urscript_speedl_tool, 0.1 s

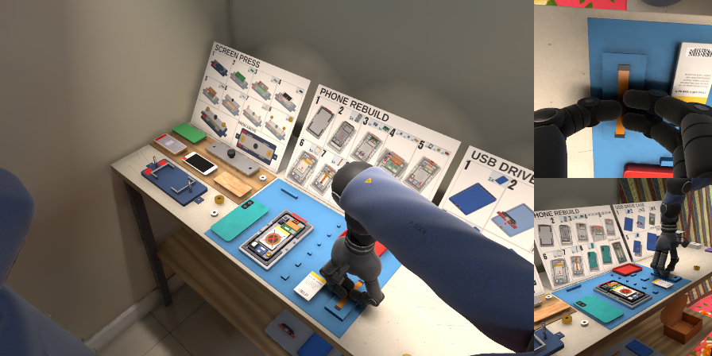R 178 846 557, 0 100 0, -73 0 69, 0, tips 0 -13 157, 15 10 159, -15 10 159. Camera 860, -1 66 75, 100 1 0

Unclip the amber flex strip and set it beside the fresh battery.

speedl(in_tool([0.000, 0.000, 0.000, 0.00, 0.00, 0.00]), a=5)
rq_move(226)
set_thumb([0.000, -0.022, 0.002])
set_index([0.000, 0.026, 0.002])
set_middle([0.000, 0.022, 0.003])
